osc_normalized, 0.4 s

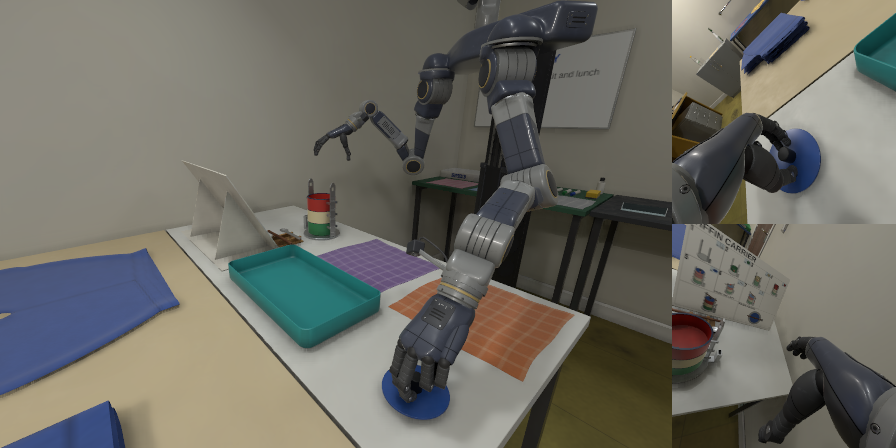R 452 -299 263, 17 0 -99, 99 0 17, 96, tips 15 -20 118, 21 113 119, 4 114 121, -13 115 117, -28 112 97. L 419 626 23, 0 0 -100, -84 -54 -1, 31, tips 15 -24 124, 24 -70 125, 6 -71 125, -10 -40 66, -22 -39 60. Base. Camera 586 982 399, -11 -94 -32, -99 12 0

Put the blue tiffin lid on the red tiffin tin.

[0.000, 0.000, 0.000, 0.000, 0.000, 0.000, -1.00, 0.000, 0.000, 0.000, 0.000, 0.000, 0.000, 0.000, 0.000, 0.000, 0.000, 0.000, 0.000, 0.000, 0.000, 0.000, -0.001, 0.003, 0.038, 0.000, 0.000, 0.000, 0.58, 0.000, -0.051, 0.000, -0.008, 0.037, 0.000, 0.000, 0.041, 0.000, 0.000, 0.000, 0.000, 0.000, 0.000, 0.000, 0.000, 0.000, 0.000]
